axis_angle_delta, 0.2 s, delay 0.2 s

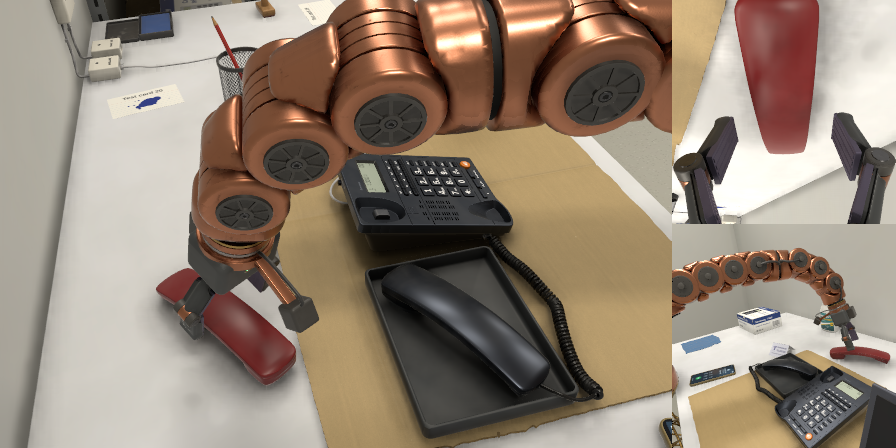R 772 -276 64, 19 -29 -94, 84 54 0, 77. Camera 741 194 556, -15 -74 -65, -97 23 -5

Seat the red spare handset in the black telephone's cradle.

position: 1.2 -2.0 -2.7; rotation: -0.59 -0.72 -0.37 0.5
